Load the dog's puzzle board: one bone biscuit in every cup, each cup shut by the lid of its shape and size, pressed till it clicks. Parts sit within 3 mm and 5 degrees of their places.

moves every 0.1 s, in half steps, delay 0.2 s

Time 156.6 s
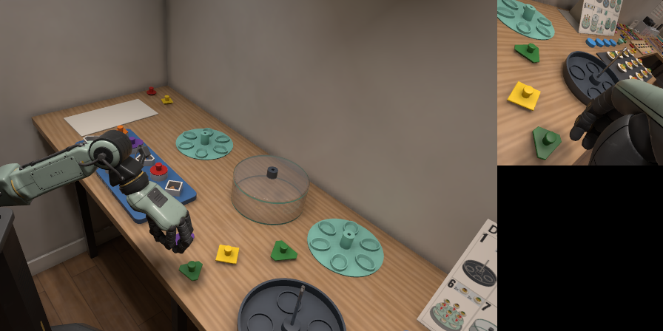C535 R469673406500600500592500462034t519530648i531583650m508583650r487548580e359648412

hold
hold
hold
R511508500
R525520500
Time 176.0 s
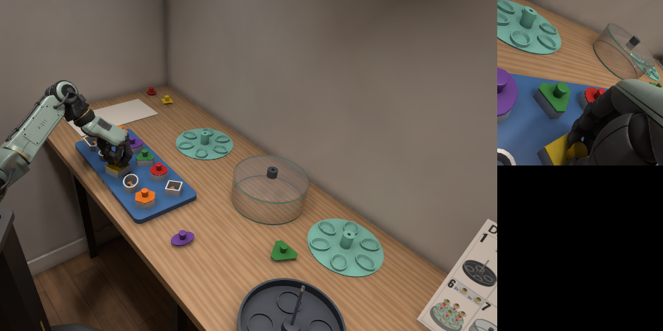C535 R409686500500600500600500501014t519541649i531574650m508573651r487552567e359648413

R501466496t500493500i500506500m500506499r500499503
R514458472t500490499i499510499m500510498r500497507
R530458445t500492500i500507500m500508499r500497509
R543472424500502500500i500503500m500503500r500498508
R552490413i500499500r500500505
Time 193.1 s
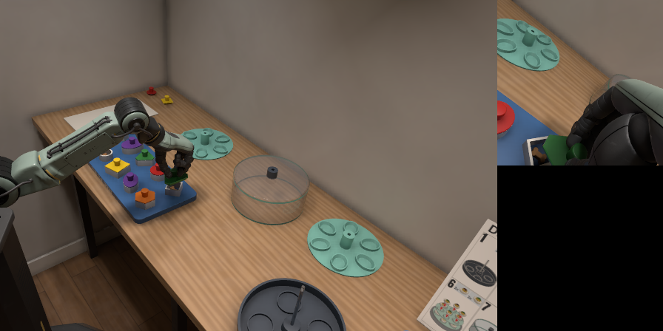C535 R458671474501600499574500567011t519540648i531570650m508570650r486552568e369647416

R410502563501484501500t502513496m499494498
R412500564503484503500
R412500567503484503500
R412500567501484501500
R412502567501484501500
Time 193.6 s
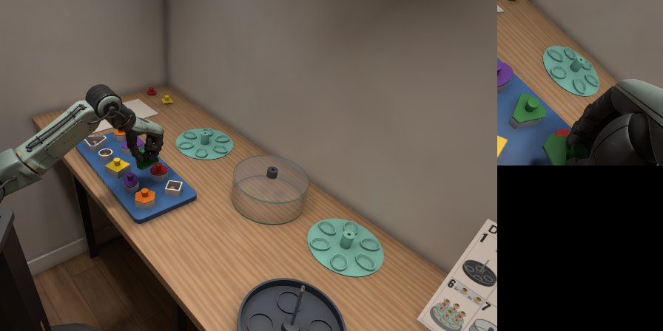C535 R433672492500600499563500578011t520540648i531571650m508569650r486552568e360648412

R413500569501484501500
R415500570501484501500
R415500570501484501500
R415502570501484501500
R416504571501484501500
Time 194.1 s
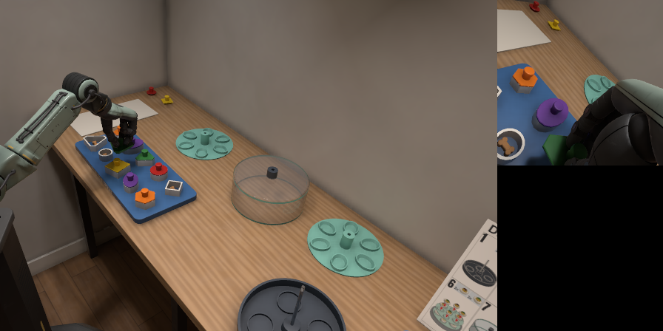C535 R409672510501600499551500586011t520540648i531571650m507569650r486552568e359648412

R416510571501484501500
R417516570501484501500
R427524563501484501500
R440532553501486501500
R460536534501492501500
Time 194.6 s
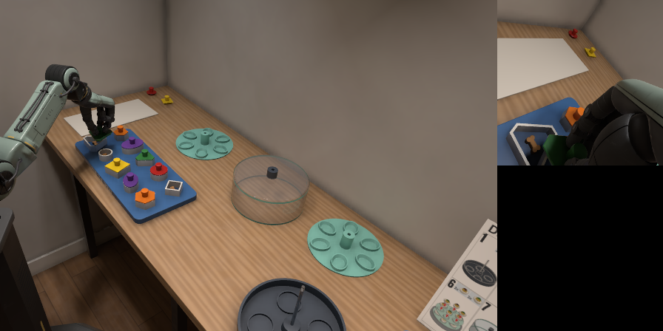C535 R386674529501600499538500593011t520540648i531571650m507569650r486552568e361647420

R484534515503496503500
R497524503
R501510499
hold
hold
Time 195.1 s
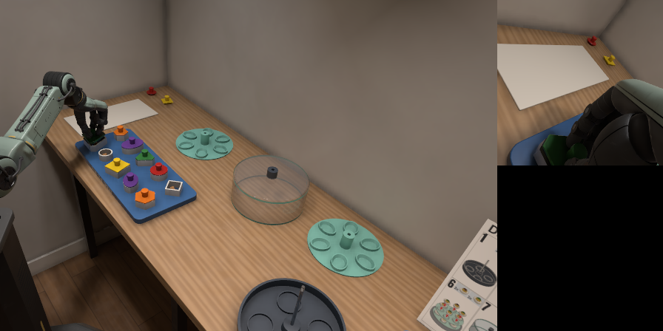C535 R379682535500600500532500595011t520540648i531571650m507569650r486552568e361647423

Ri498492497
R501502501
R501504501
R501506501500502500500
R501508501
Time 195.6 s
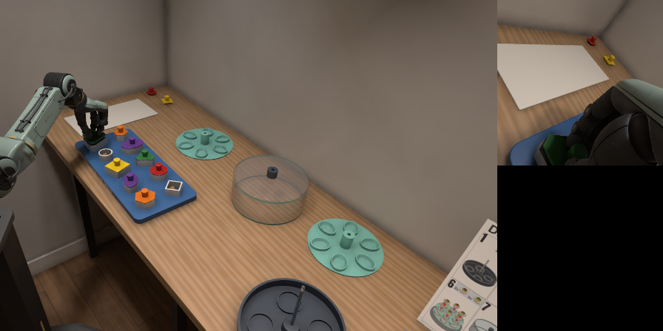C535 R379683535500600500532500595011t520540648i531571650m507569650r486552568e361647423

R500510500
R500512500
R500512500
R500512500
R500512500
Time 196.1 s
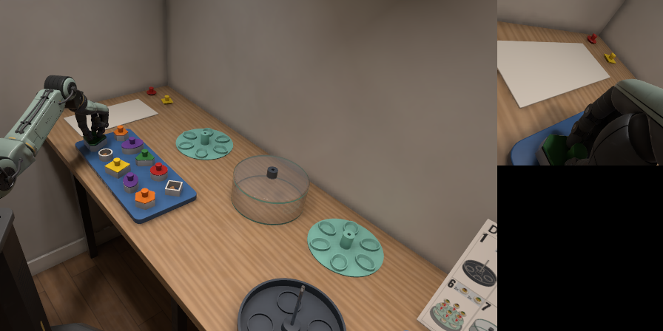C535 R379685535500600500533500594011t520540648i530571650m507569650r486552568e361647422

R500518500
R500522500
R499526499t501513496i499494498m500495497
R500502503500500500500
R500502500499500499500
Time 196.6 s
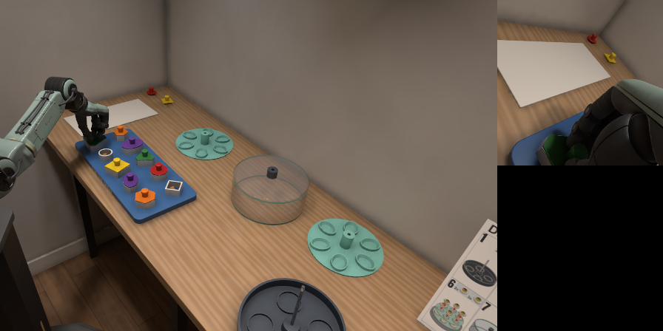C535 R379686535499600501533499594011t519540648i530570650m507569650r486552568e361647422

hold
R500502500
hold
hold
R500500500t501511497m500495498
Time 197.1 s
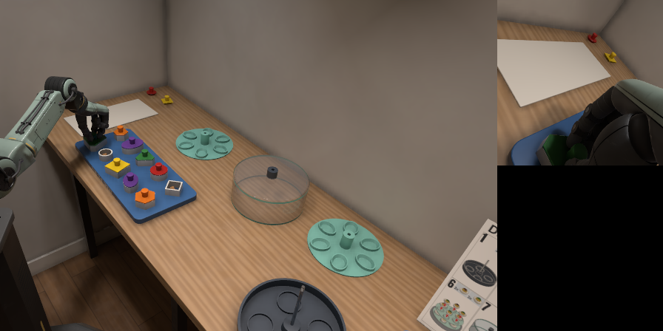C535 R379686535500600500533500594011t519540648i531570650m507569649r486552568e361647422

Rt500505499i500498499m500498499
Rt500499500i500501500m500501500
hold
R500498500t500499500i500501500m500501500
R500496500t500499500i500501500
R500484500t500497500i500502500m500502500
R503470500t500493500i499507500m500508500r500499502
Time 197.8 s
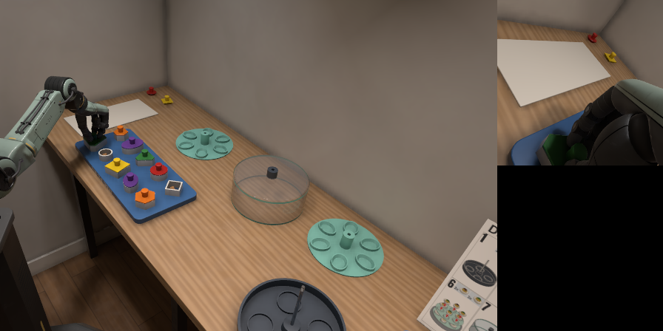C535 R379686535500600500533500594014t519538648i531572650m507571650r486552568e361647422

R524458499500506500500t500491500i500511499m500513499r500498506
R551452498500512500500t500494500i500508500m500510500r500499506
R576460498500516500500m501504500r500499507
R591474498497520500500r500499506
R596484498499520499500
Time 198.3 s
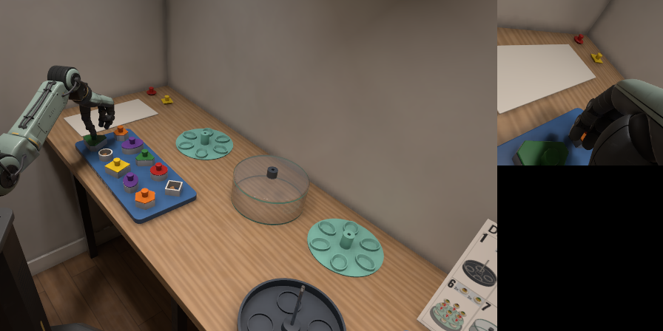C535 R387676535500600501539499592034t519530648i531583650m507583649r486550573e362647425

R598490497500520500500r500499503
R596496495500520500500
R593498495499518499500
R581500496500516497500
R565500498500514497500
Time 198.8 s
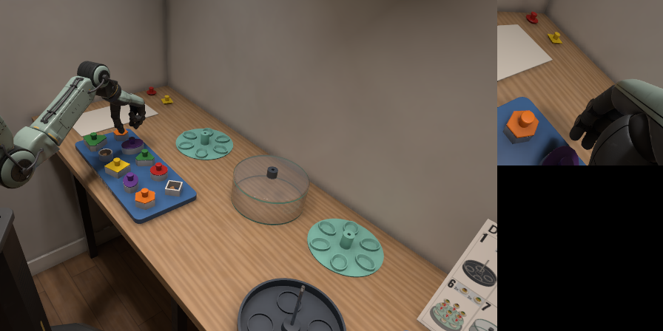C535 R413673534499600500556501583034t519529648i531583650m508583650r486548580e368645432

R547500499500510497500
R530500499500506500500
R514500500
R503500500
R499500499500500497500
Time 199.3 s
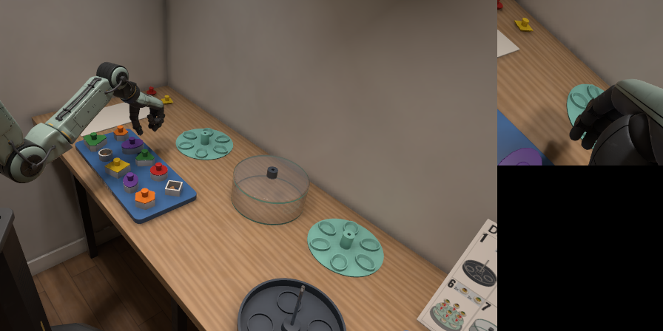C535 R428673534499600500563501577034t519529648i531583650m508583650r486548580e373644436

hold
R499500501
hold
B506500507
B516500518
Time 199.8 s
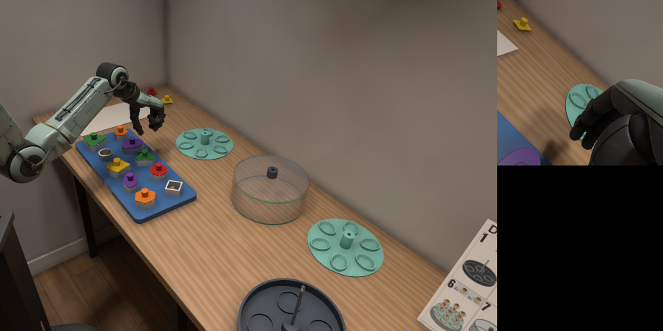C535 R428673534500600500563500577034t519529648i531583650m508583650r486548580e373644436

B527501531
R494504508 B536501542
B543502550
B548503556
B551503558
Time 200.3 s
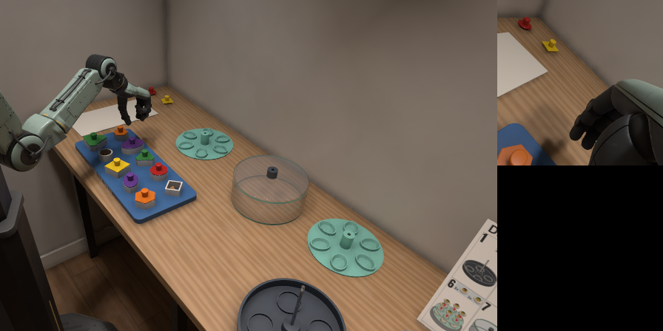C535 R409673552500600500555500583034t519529648i531583650m508583650r486548580e366644447

B551503556
B548503554
B543502549
B535502539
B526501530
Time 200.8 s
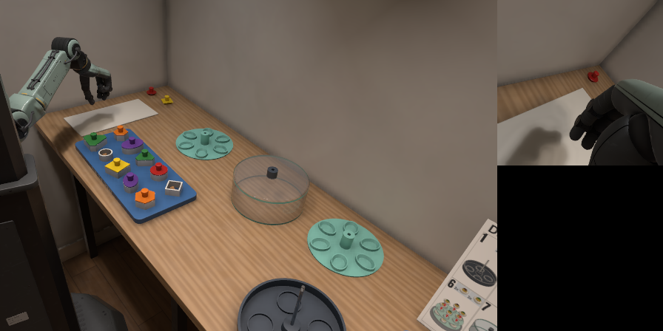C535 R364673584500600500535500594034t519529648i531583650m508583650r486548580e346644472

B516501517
R507496495 B506501504
B504500493
B508500483
B514500472
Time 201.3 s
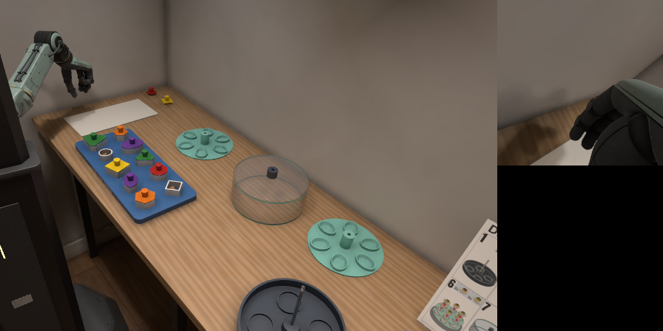C535 R348673593501600500529500596034t519529648i531583650m508583650r486548580e335644482

R498504505 B520500461
B524499451
B527499443
B529499440
R503500498 B531499437
